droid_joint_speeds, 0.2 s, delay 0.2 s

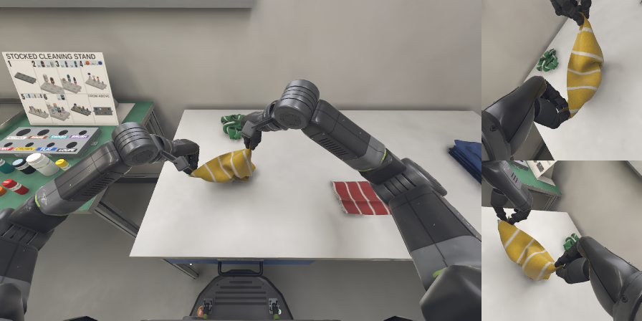R joints 67 27 -55 112 52 -85 33, 476 -28 997, 4 3 -100, 81 59 5, 0, tips 12 38 124, 21 50 126, 4 46 110, -12 50 118, -26 53 107. L joints 48 48 -45 123 51 -78 29, 444 156 924, 2 -1 -100, -87 49 -2, 0, tips 15 -30 124, 21 -45 124, 4 -46 125, -12 -47 121, -28 -49 109. Torso joints 287. Base. Head 0 47. Camera 94 1 1374, 65 0 -76, 0 -100 0

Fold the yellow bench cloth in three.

[0.14, 0.17, 0.20, 0.01, 0.28, -0.14, -0.09, 1.00, 0.000, 0.000, 0.000, 0.000, 0.000, 0.000, 0.000, 0.000, 0.000, 0.000, 0.000, 0.000, 0.000, 0.000, 0.000, 0.46, -0.20, 0.09, -0.16, 0.29, -0.38, -0.01, 1.00, 0.000, 0.000, 0.000, 0.000, 0.000, 0.000, 0.000, 0.000, 0.000, 0.000, 0.000, 0.000, 0.000, 0.000, 0.000, 0.000, 0.000, 0.000, 0.00, 0.00, 0.00]
